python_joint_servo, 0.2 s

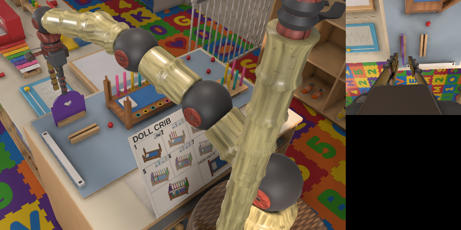R joints -16 62 6 38 0 73 100, 836 232 188, 0 0 -100, -100 -10 0, 30. Torso joints 231. Base. Camera -199 460 1037, 58 -42 -70, -54 -84 5
arm.servo_j([-0.280, 1.085, 0.110, 0.665, -0.002, 1.271, 1.754])
arm.gripper.move(0.030)
torso.move(0.231)
base.move(0.000, 0.000, 0.000)

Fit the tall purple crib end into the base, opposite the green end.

arm.servo_j([-0.282, 1.097, 0.115, 0.662, -0.002, 1.256, 1.755])
